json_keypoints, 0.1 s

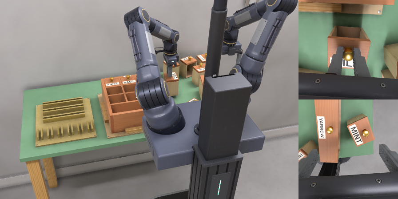R 336 -259 241, -1 0 -100, -6 -100 0, 110. L 495 -13 133, 0 0 -100, 100 -7 0, 18. Base. Camera -1039 509 1147, 78 -21 -59, -26 -97 0
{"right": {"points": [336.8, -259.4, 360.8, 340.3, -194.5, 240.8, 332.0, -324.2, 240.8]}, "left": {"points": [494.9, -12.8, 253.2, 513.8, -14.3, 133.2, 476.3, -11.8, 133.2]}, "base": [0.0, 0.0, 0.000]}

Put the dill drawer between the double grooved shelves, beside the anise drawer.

{"right": {"points": [383.4, -266.6, 351.0, 394.0, -222.8, 231.1, 371.3, -309.9, 231.0]}, "left": {"points": [494.6, -12.9, 300.4, 504.7, -14.0, 180.5, 484.7, -12.6, 180.4]}, "base": [0.1, 0.0, 0.000]}
